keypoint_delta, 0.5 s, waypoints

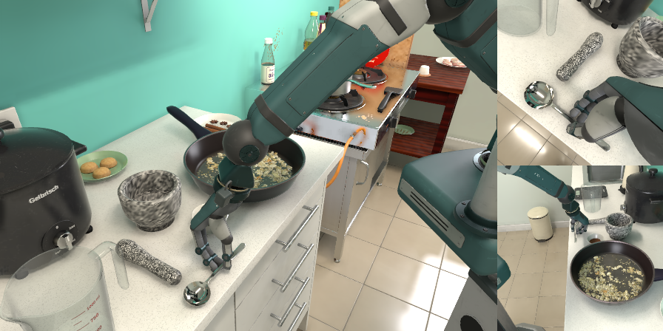R -53 511 485, 26 89 -37, -82 40 41, 10, tips 15 35 125, 24 60 126, 6 59 125. Camera 530, 0 53 85, 100 0 0

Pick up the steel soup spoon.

R500504500492503504508496496t500508499i499494499m500495499
